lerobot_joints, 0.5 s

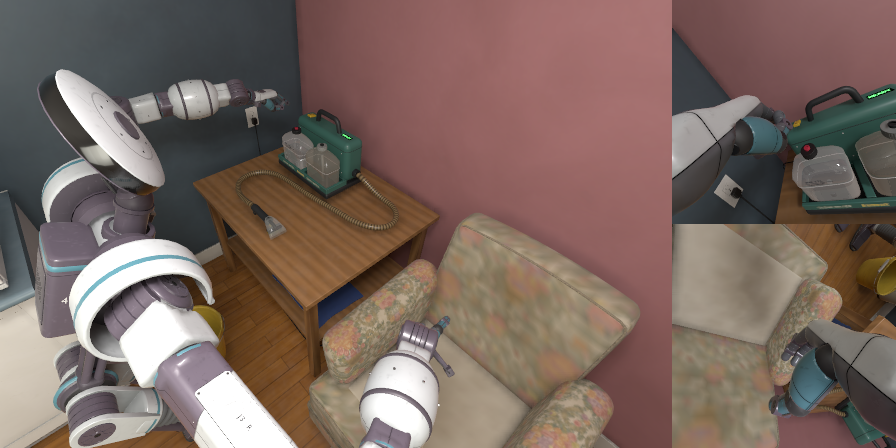R joints 60 83 -52 111 -101 34 36, 702 -467 850, 95 10 -31, -32 40 -86, 70, tips 21 13 153, 30 103 154, 6 104 154. L joints 123 76 -96 85 54 -37 48, 858 666 1052, 37 8 -92, -88 -30 -38, 0, tips 50 -101 107, 30 -137 151, 7 -50 80. Torso joints 421. Base. Camera 119 -726 1797, 45 57 -68, 79 -62 0
{"right_j1.pos": 60.4, "right_j2.pos": 82.7, "right_j3.pos": -52.0, "right_j4.pos": 111.0, "right_j5.pos": -101.3, "right_j6.pos": 33.6, "right_j7.pos": 36.4, "right_grip.pos": 59, "right_thumb_x.pos": 21.2, "right_thumb_y.pos": 12.9, "right_thumb_z.pos": 153.0, "right_index_x.pos": 29.5, "right_index_y.pos": 102.9, "right_index_z.pos": 154.3, "right_middle_x.pos": 5.6, "right_middle_y.pos": 103.6, "right_middle_z.pos": 154.1, "left_j1.pos": 122.6, "left_j2.pos": 76.0, "left_j3.pos": -96.2, "left_j4.pos": 85.0, "left_j5.pos": 53.8, "left_j6.pos": -37.3, "left_j7.pos": 47.9, "left_grip.pos": 0, "left_thumb_x.pos": 49.9, "left_thumb_y.pos": -101.2, "left_thumb_z.pos": 106.5, "left_index_x.pos": 30.4, "left_index_y.pos": -137.0, "left_index_z.pos": 150.7, "left_middle_x.pos": 7.4, "left_middle_y.pos": -50.1, "left_middle_z.pos": 80.4, "t1.pos": 420.9, "forward.pos": 0.0, "left.pos": 0.0, "turn_left.pos": 0.0}

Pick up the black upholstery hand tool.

{"right_j1.pos": 60.5, "right_j2.pos": 82.6, "right_j3.pos": -51.9, "right_j4.pos": 111.0, "right_j5.pos": -101.5, "right_j6.pos": 33.7, "right_j7.pos": 36.6, "right_grip.pos": 59, "right_thumb_x.pos": 21.2, "right_thumb_y.pos": 12.8, "right_thumb_z.pos": 153.0, "right_index_x.pos": 29.5, "right_index_y.pos": 102.5, "right_index_z.pos": 154.3, "right_middle_x.pos": 6.4, "right_middle_y.pos": 103.7, "right_middle_z.pos": 154.1, "left_j1.pos": 123.5, "left_j2.pos": 81.5, "left_j3.pos": -94.0, "left_j4.pos": 92.0, "left_j5.pos": 57.0, "left_j6.pos": -39.6, "left_j7.pos": 45.0, "left_grip.pos": 0, "left_thumb_x.pos": 49.8, "left_thumb_y.pos": -101.1, "left_thumb_z.pos": 106.5, "left_index_x.pos": 30.2, "left_index_y.pos": -136.6, "left_index_z.pos": 150.6, "left_middle_x.pos": 7.4, "left_middle_y.pos": -49.5, "left_middle_z.pos": 81.1, "t1.pos": 420.9, "forward.pos": -0.1, "left.pos": -0.2, "turn_left.pos": 0.0}
